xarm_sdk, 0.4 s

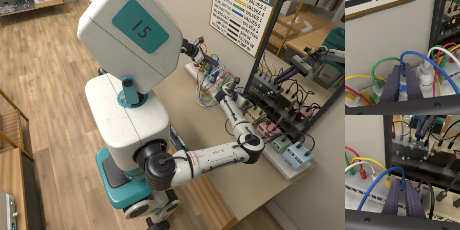R 676 22 137, 80 18 -57, 21 -98 -1, 13. L 680 298 177, 78 -25 -57, -31 -95 0, 13. Base. Camera -33 -473 942, 29 55 -78, 88 -48 -1
right.set_servo_cartesian([676.3, 22.4, 137.0, -179.2, -55.3, 11.6])
right.set_gripper_position(89)
left.set_servo_cartesian([679.8, 298.0, 177.2, -179.8, -55.1, -18.0])
left.set_gripper_position(89)
base.move(0.0, 0.0, 0.0)

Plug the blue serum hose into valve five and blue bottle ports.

right.set_servo_cartesian([676.5, 21.0, 135.3, -179.4, -55.2, 11.7])
right.set_gripper_position(3)
left.set_servo_cartesian([678.9, 297.4, 175.5, -179.8, -55.0, -18.0])
left.set_gripper_position(3)
base.move(0.1, 0.0, 0.0)
